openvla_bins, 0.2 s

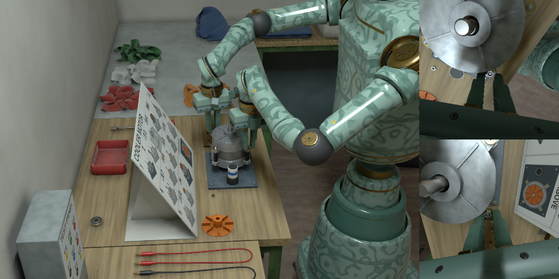R 10 -39 1620, 2 85 53, -95 19 -26, 14. L 116 14 1532, 0 85 53, 95 -17 27, 14. Base. Camera 946, -1 -85 -53

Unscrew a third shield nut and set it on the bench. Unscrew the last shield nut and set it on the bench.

128 128 128 127 121 125 17 128 128 128 129 122 124 17 128 128 128
